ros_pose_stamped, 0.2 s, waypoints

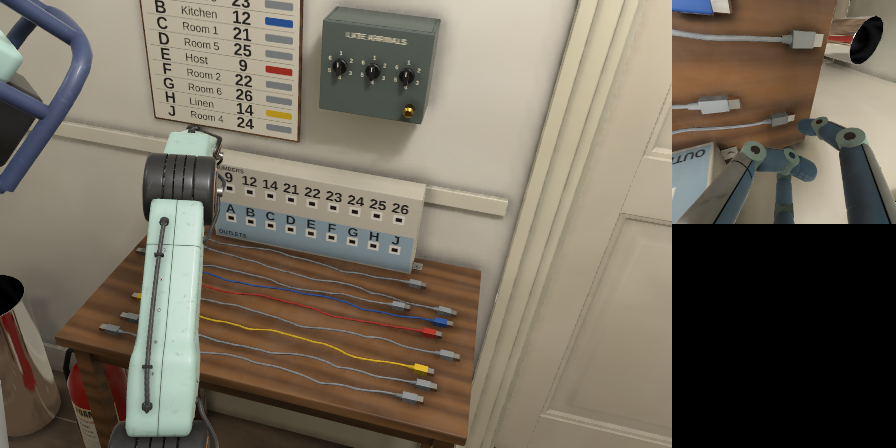R 616 302 53, 22 39 -89, 45 77 45, 36, tips 0 25 111, 23 13 146, -23 13 146. Base. Camera -409 -289 843, 80 17 -57, 24 -97 6
pose: {position: {x: 0.6162, y: 0.3023, z: 0.0527}, orientation: {x: 0.254, y: 0.939, z: 0.223, w: 0.059}}
gripper: {position: 0.0364}
thumb: {thumb_x: 0.0000, thumb_y: 0.0252, thumb_z: 0.1112}
index: {index_x: 0.0231, index_y: 0.0133, index_z: 0.1461}
middle: {middle_x: -0.0231, middle_y: 0.0134, middle_z: 0.1461}
base: {forward: 0.0000, left: 0.0000, turn_left: 0.000}

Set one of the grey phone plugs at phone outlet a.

pose: {position: {x: 0.6198, y: 0.3024, z: 0.0278}, orientation: {x: 0.250, y: 0.939, z: 0.227, w: 0.059}}
gripper: {position: 0.0365}
thumb: {thumb_x: 0.0000, thumb_y: 0.0253, thumb_z: 0.1111}
index: {index_x: 0.0232, index_y: 0.0133, index_z: 0.1461}
middle: {middle_x: -0.0232, middle_y: 0.0133, middle_z: 0.1461}
base: {forward: 0.0001, left: 0.0000, turn_left: 0.000}
